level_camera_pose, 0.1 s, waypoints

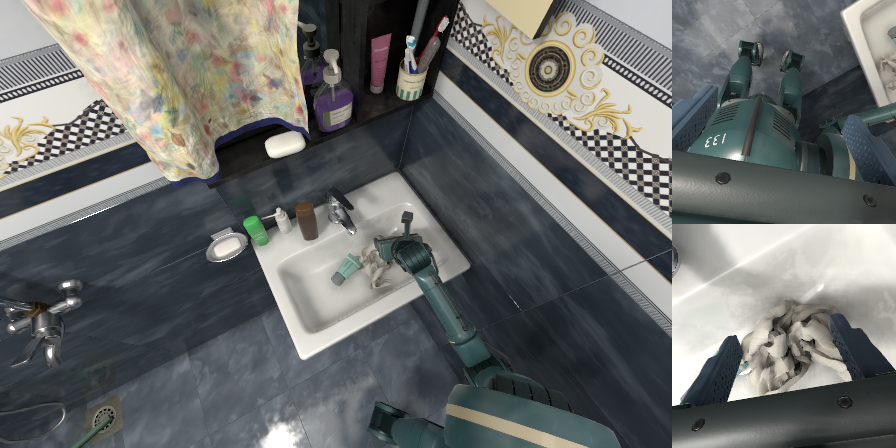R 134 823 382, -11 79 60, 98 -1 18, 78. L -67 263 -157, 0 100 0, 30 0 95, 110. Camera 1672, -3 88 47, 100 3 0
R533706346489579560598499518078 L483566211500600500530500595110

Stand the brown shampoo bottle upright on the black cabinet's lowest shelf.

R529697344483564575597500522078
